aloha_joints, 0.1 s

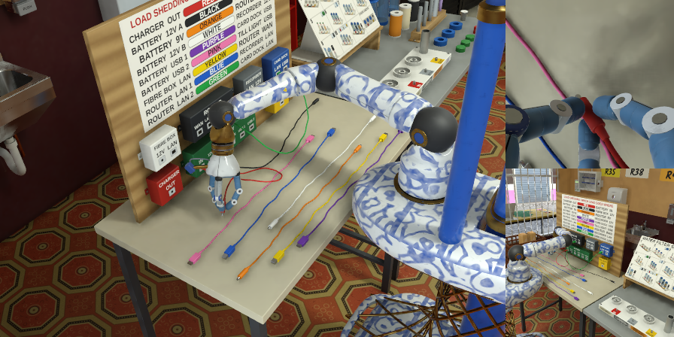R joints 18 83 85 87 112 -71 -47, 504 302 38, -14 32 -94, 37 -86 -35, 9, tips 0 -13 145, 11 5 146, -11 5 146. Torso joints 557. Base. Camera -273 1089 975, 52 -61 -60, -80 -60 -8
[0.306, 1.445, 1.480, 1.523, 1.963, -1.241, -0.829, 0.06, 0.000, -0.013, 0.145, 0.011, 0.005, 0.146, -0.011, 0.005, 0.146, 0.557, 0.000, 0.000, 0.000]

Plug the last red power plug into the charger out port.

[0.363, 1.436, 1.482, 1.599, 1.948, -1.140, -0.664, 0.00, 0.000, 0.000, 0.138, -0.013, -0.006, 0.131, 0.012, -0.004, 0.131, 0.557, 0.000, 0.000, 0.000]
